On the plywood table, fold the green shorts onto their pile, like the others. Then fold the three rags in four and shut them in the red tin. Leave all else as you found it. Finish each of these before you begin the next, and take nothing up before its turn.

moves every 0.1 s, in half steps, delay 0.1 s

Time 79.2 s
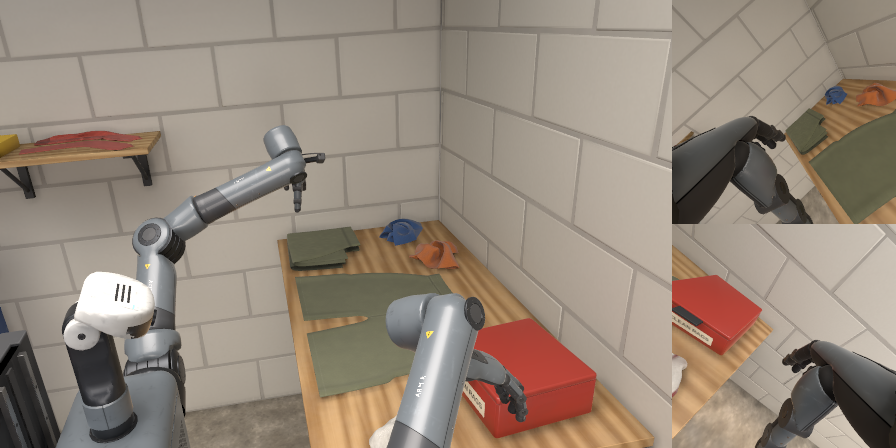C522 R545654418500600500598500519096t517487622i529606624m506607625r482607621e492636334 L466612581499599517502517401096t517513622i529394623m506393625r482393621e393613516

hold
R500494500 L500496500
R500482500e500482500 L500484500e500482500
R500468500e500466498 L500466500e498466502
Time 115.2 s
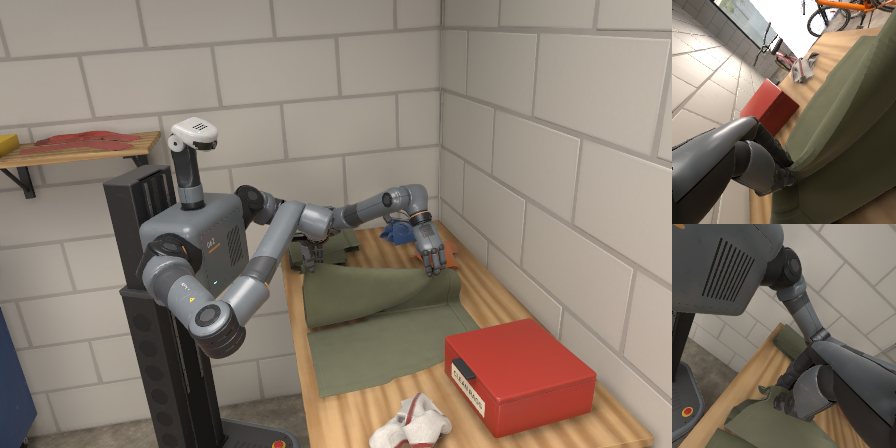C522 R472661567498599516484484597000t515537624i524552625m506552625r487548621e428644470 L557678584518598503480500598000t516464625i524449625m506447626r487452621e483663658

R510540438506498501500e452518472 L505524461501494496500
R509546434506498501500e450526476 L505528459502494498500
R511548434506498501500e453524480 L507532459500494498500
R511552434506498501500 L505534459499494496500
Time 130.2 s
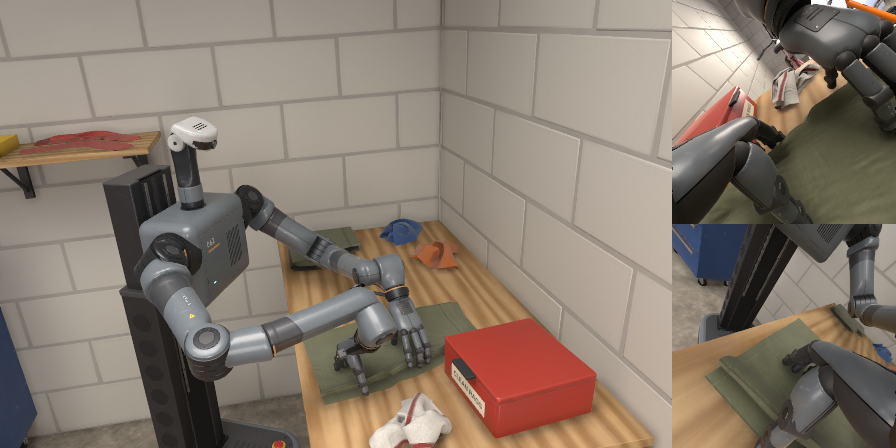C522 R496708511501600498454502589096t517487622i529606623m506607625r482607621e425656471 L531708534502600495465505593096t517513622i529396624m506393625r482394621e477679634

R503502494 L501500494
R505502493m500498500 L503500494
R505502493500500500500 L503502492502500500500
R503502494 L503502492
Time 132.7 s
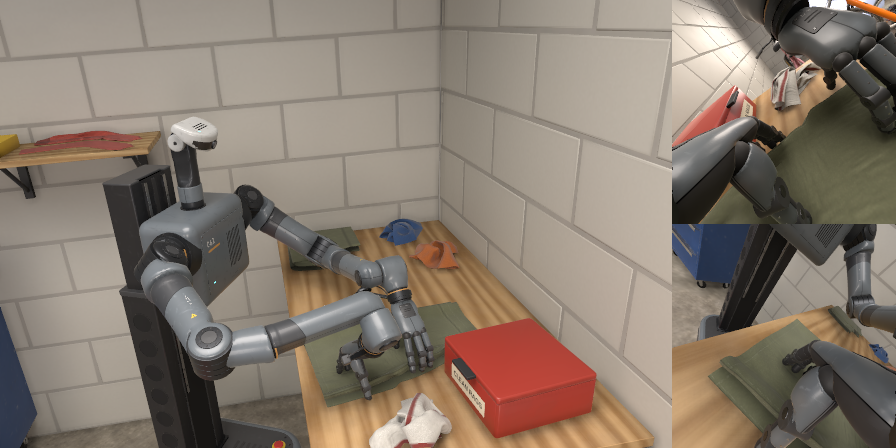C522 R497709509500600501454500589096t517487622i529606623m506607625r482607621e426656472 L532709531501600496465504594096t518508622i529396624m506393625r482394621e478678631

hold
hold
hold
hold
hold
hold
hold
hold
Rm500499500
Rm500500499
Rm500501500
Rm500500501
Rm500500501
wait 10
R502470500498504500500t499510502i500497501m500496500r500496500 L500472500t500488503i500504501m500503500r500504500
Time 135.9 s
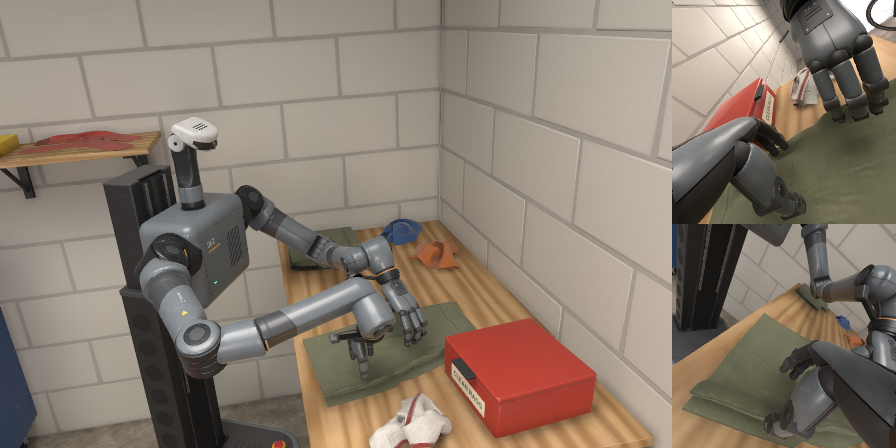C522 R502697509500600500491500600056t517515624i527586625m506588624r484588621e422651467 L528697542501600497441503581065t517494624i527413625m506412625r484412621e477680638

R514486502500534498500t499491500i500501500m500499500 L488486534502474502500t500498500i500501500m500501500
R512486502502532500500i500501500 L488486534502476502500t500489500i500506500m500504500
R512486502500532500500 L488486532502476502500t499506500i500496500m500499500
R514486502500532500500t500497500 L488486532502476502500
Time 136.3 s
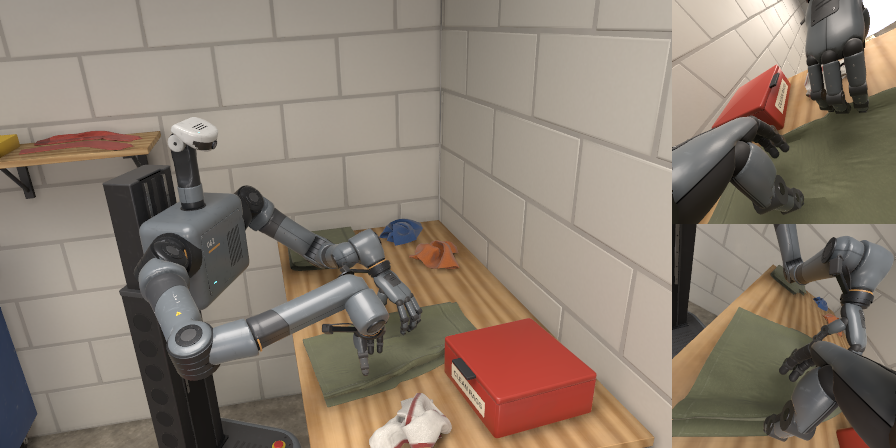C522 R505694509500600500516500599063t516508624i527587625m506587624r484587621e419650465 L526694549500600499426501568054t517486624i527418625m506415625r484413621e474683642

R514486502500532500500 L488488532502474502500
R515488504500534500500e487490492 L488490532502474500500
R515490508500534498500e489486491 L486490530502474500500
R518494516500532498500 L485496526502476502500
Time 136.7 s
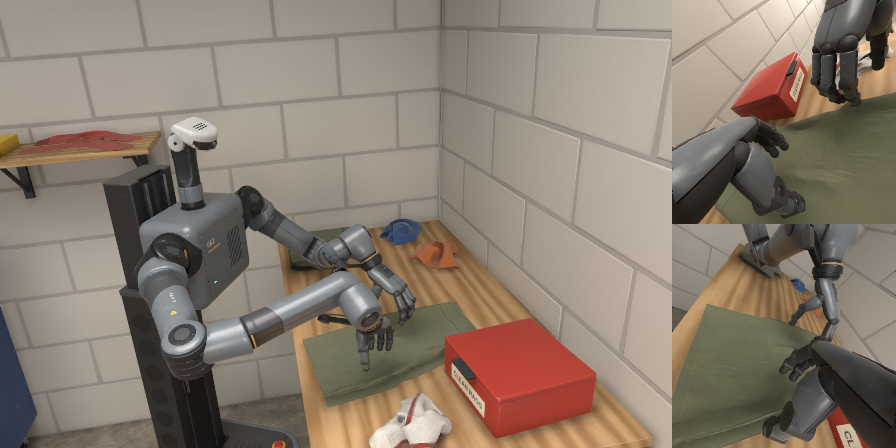C522 R508691511500600500540500592065t516506624i527587625m506587624r484587621e416648464 L523691556500600499415501552064t516493624i527413625m506413625r484413621e472684644

R521498521500532500500 L487500522500476502500
R524502525500532500500 L487502520500474500500
R524502525500532500500 L487502520500474500500
R521502523502534500500 L485502520500476500500
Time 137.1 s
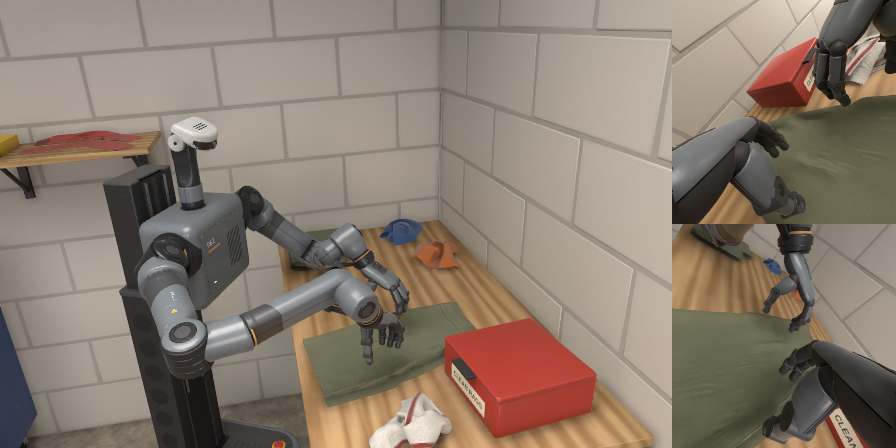C522 R513691515499600499561501579065t516506624i527587625m506587624r484587621e418648464 L520691560500600499406500535064t516493624i527413625m506413625r484413621e470687644

R522502525502534498500 L485502520502476500500
R522502525500534498500 L485502522502474500500
R522502525500532500500 L487502522500474502500
R521502523500532500500 L487502520500476502500
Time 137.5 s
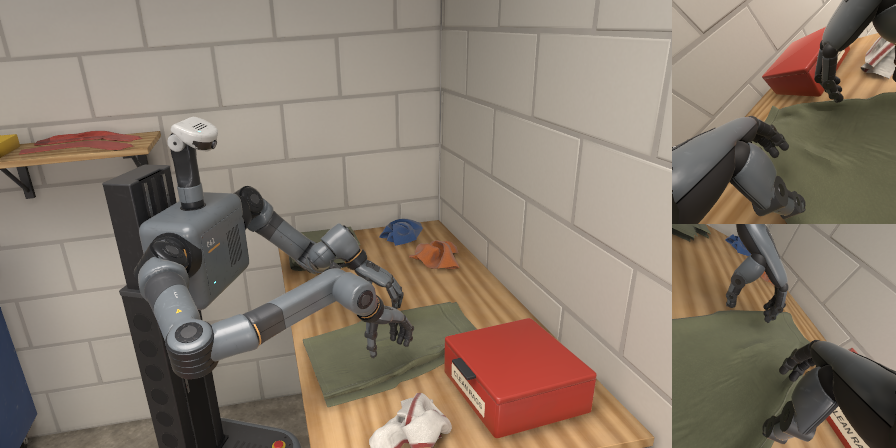C522 R518692521500600500579500562065t516506624i527587625m506587624r484587621e420650466 L517692565500600500401500516064t516493624i527413625m506413625r484413621e467689644

R523502523500534500500 L487502520500474500500
R522502525500534500500 L487502520500474500500e496504499
R521500523500530498500 L487502520502476500500
R512500515500518498500 L492500513502486500500
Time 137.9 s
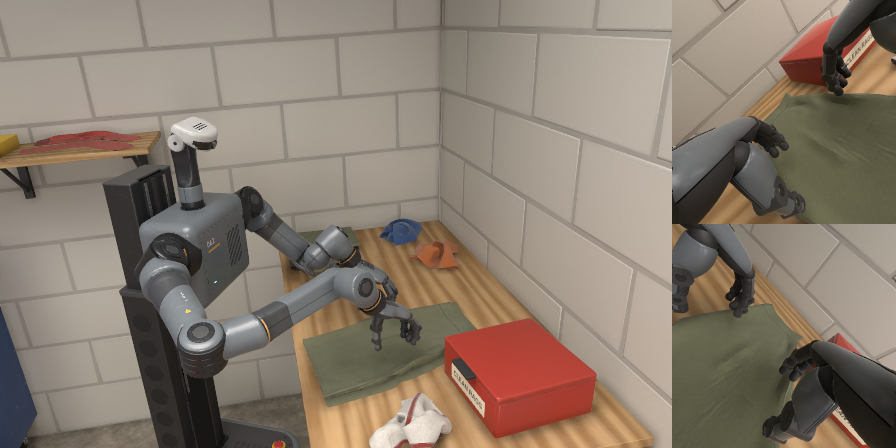C522 R523692526500600500591500541065t517506624i527587625m506587624r484587621e424652469 L514692569500600500400500498064t516493624i527413625m506413625r484413621e466690644

R505500505
R500500500500502500500
hold
hold
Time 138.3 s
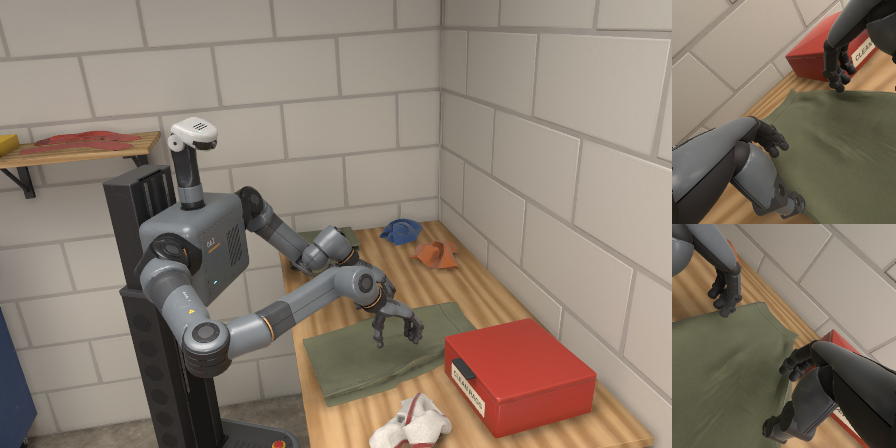C522 R524692526500600500593500538065t517506624i527587625m506587624r484587621e425652469 L514692570500600500400500496064t516493624i527413625m506413625r484413621e466690644

hold
R497500496 L500500498
B500500502
R497500496 L499500496 B500500504
R499500496 L499500496 B500500506
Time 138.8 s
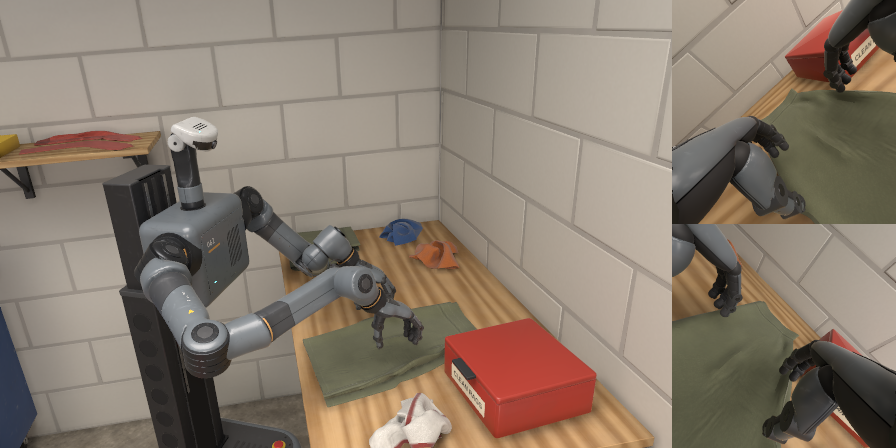C522 R523692526500600500592500538065t517506624i527587625m506587624r484587621e425652469 L514692570500600500400500495064t516493624i527413625m506413625r484413621e466690643

R497500496500502500500 L499500496500502500500 B500500507
R497500492 L499500494 B500500508
R494500489500502500500 L497500490500502500500 B500500509
R494500485500502500500 L496500486500504500500 B500500510
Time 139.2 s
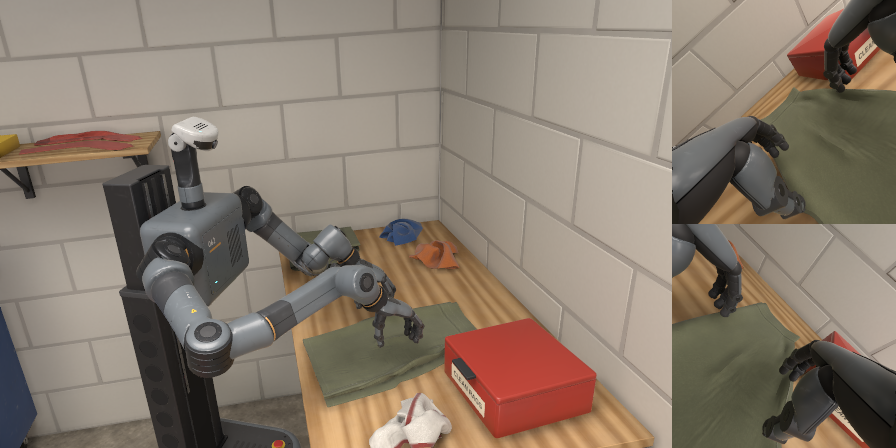C522 R524692528500600500592500539065t517506624i527587625m506587624r484587621e426652469 L514692571500600500400500494064t516493624i527413625m506413625r484413621e465690644

R492500483500504500500 L498500484 B500500511
R491500481500504500500 L500500482500504500500 B500500512
R491500479500504500500 L497500480498504500500 B500500514
R491500477500504500500 L497500478498504500500 B500500515
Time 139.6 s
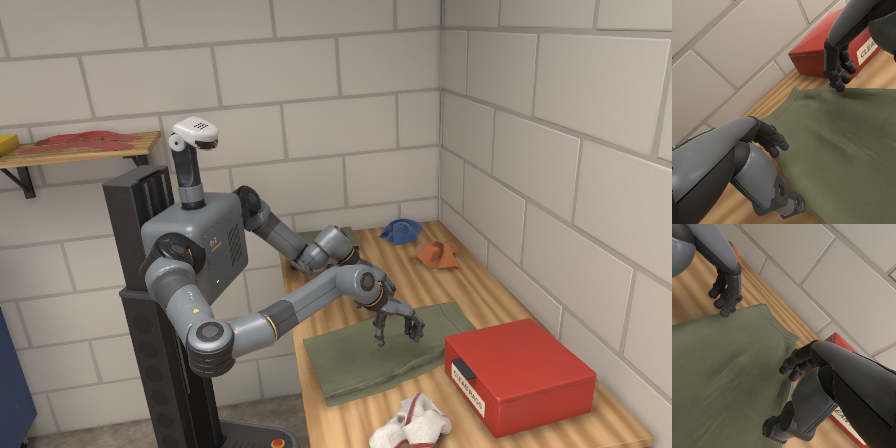C522 R525692529500600500592500540065t517506624i527587625m506587624r484587621e427652469 L514692572500600500400500494064t516493624i527413625m506413625r484413621e464690645

R489500475500506500500 L497500476500506500500 B500500516
R488498471500506500500e480488485 L497500474500506500500 B500500517
R488498467500506500500 L496498470500506500500 B500500518
R486500468500506502500 L496498468500506500500 B500500519
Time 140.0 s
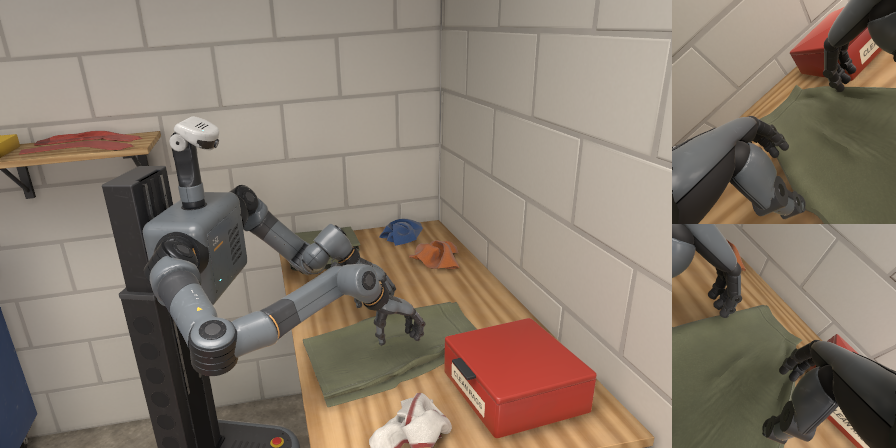C522 R525692530500600500591500541065t517506624i527587625m506587624r484587621e429650468 L514692573500600500400500493064t516493624i527413625m506413625r484413621e462689645

R485502466500508502500 L496500468500508500500 B500500519
R485500464500508500500 L495500466500508500500 B500500520
R483500462500508500500 L495498464500508500500 B500500521
R483498460500508500500 L495500464500508500500 B500500522
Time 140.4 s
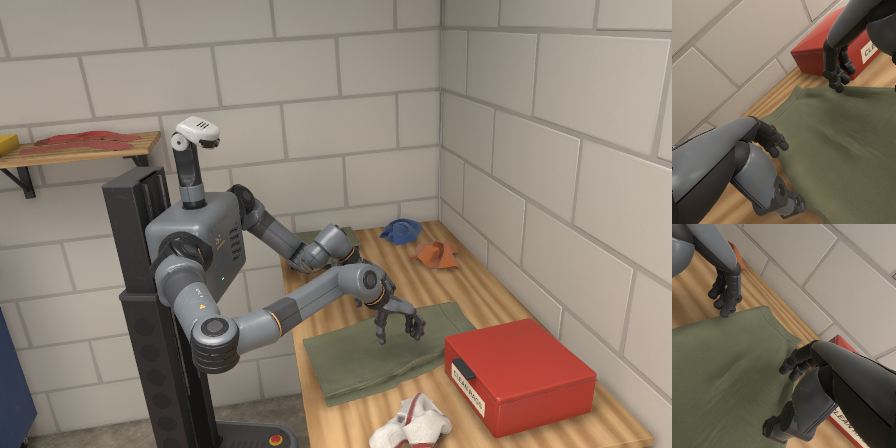C522 R525692530500600500591500541065t517506624i527587625m506587624r484587621e430648467 L514692574500600500400500493064t516493624i527413625m506413625r484413621e460688645

R482500458498508500500 L495500462500508500500 B500500523
R484500458498508500500 L495500460500508500500 B500500523
R482500456500510500500 L495500460498510500500e510490483 B500500524
R482500454500510500500 L494500458498510500500 B500500524
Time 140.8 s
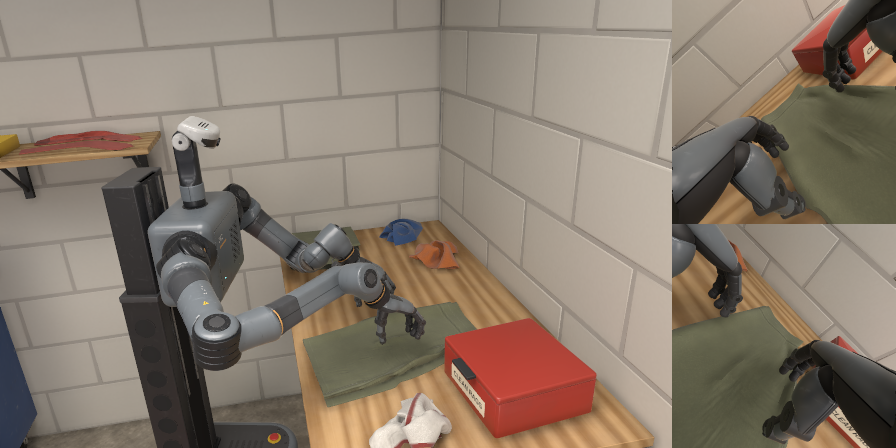C522 R526692531500600500591500541065t517506624i527587625m506587624r484587621e431645466 L514692574500600500400500492064t516493624i527413625m506413625r484413621e458687646

R480500454500508500500 L494500458500510500500 B500500525
R479500452500510500500 L496498456500510498500 B500500525
R479500452500510500500 L496498454500510498500 B500500525
R481500450500510500500 L494500454500510500500 B500500525
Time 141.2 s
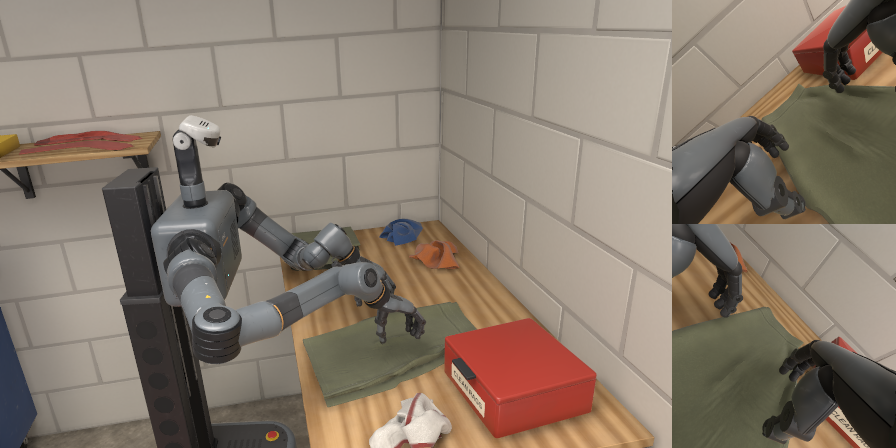C522 R526692531500600500591500541065t517506624i527587625m506587624r484587621e432641465 L515692575500600500400500492064t516493624i527413625m506413625r484413621e456685646

R479500450500510502500 L494500454500510500500 B500500525
R479500452500510502500 L494500454498510500500 B500500525
R479500452500510500500 L494500454498510500500 B500500525
R479500450500510500500 L494498454500510500500 B500500525
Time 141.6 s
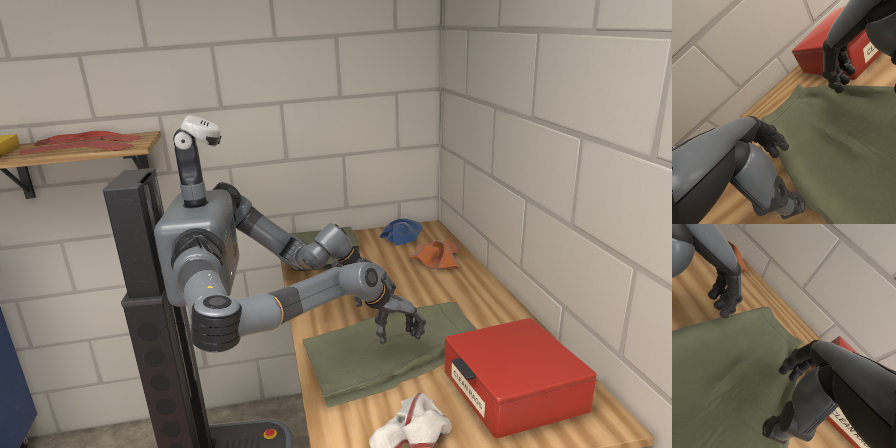C522 R526692531500600500591500541065t517506624i527587625m506587624r484587621e433634466 L514692575500600500400500492064t516493624i527413625m506413625r484413621e453684646

R479500450500510500500 L494498454500510500500 B500500524
R479500452500510500500 L494500454500510500500 B500500524
R481500452500510500500 L494500456500510500500e511488480 B500500524
R481500452498508500500 L494500456500510500500 B500500524
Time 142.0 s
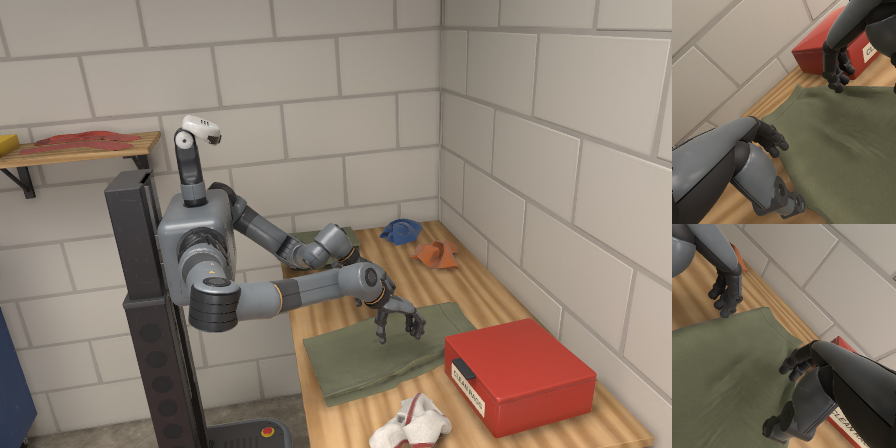C522 R526692531500600500591500541065t517506624i527587625m506587624r484587621e433623468 L514692574500600500400500492064t516493624i527413625m506413625r484413621e451682646

R480500454498508502500 L496500458498510498500 B500500523
R480500454500510502500 L494500458498510500500 B500500522
R480500454500510500500 L494498458500508500500 B500500521
R482500454500510500500 L494498458500508500500 B500500521
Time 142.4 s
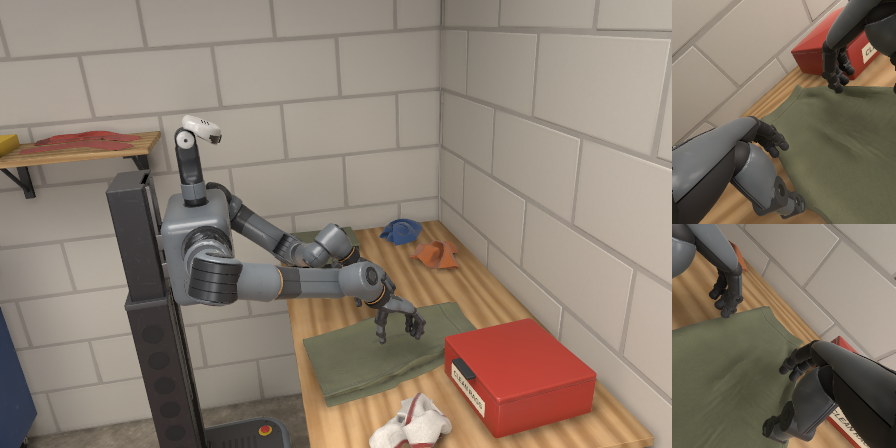C522 R525692531500600500591500541065t517506624i527587625m506587624r484587621e434612472 L514692574500600500400500493064t516493624i527413625m506413625r484413621e449680645

R482500458500508500500 L495500460500508500500 B500500520
R483500460500508500500 L495500462500508500500 B500500520
R485500460500508500500 L497500464500508498500 B500500518
R485500462500508500500 L495500464500508498500 B500500518
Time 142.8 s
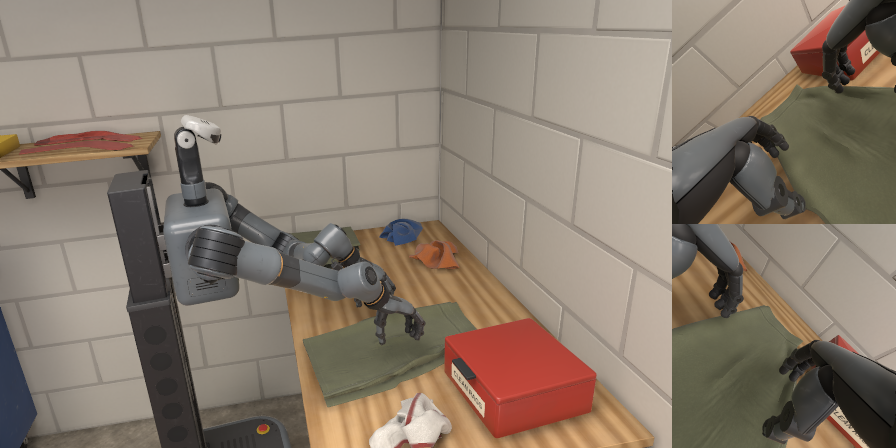C522 R525692530500600500591500541065t517506624i527587625m506587624r484587621e435601478 L514692573500600500400500493064t516493624i527413625m506413625r484413621e446678644

R483500464500508500500 L495500466500508500500 B500500516
R485500466500508500500e479478507 L496498468498508500500 B500500515
R486500468500506500500 L496498470498508500500 B500500514
R488500469500506500500 L496500472500506500500 B500500513
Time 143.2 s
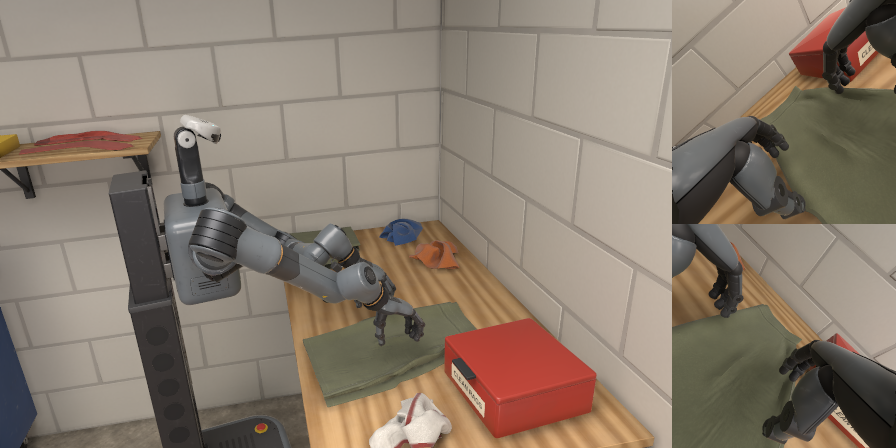C522 R525692529500600500592500540065t517506624i527587625m506587624r484587621e436596483 L514692573500600500400500494064t516493624i527413625m506413625r484413621e444677643

R488500471500506502500 L497500474500506500500 B500500512
R489500475500504502500 L497500476 B500500511
R489500477500504500500 L497500478500504500500 B500500510
R491500479500504500500 L497500480500504500500 B500500508
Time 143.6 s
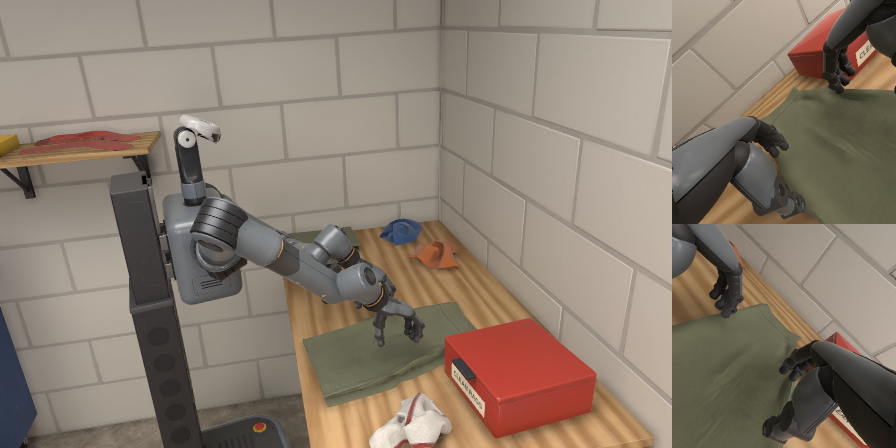C522 R524692528500600500592500540065t517506624i527587625m506587624r484587621e436592486 L514692572500600500400500494064t516493624i527413625m506413625r484413621e443676642

R491500481500504500500 L498498482500504500500 B500500507
R492500483498504500500 L498500484500504500500 B500500505
R494500487 L498500486500504500500 B500500504
R494500489500502500500 L497500490 B500500503
